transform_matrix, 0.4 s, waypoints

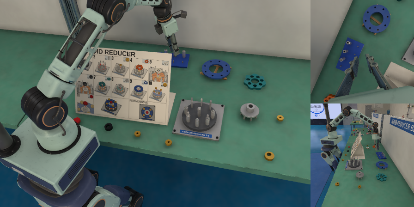R 687 -114 131, 16 -12 -98, -58 -82 0, 28. Base. Camera -340 -643 1024, 57 37 -74, 47 -88 -8
matrix: 0.799 -0.579 0.163 0.687 -0.566 -0.815 -0.119 -0.114 0.202 0.003 -0.979 0.131; gripper: 0.028
base: 0.000 0.000 0.000

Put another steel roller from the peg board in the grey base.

matrix: 0.788 -0.585 0.191 0.750 -0.568 -0.811 -0.140 -0.023 0.237 0.001 -0.972 0.081
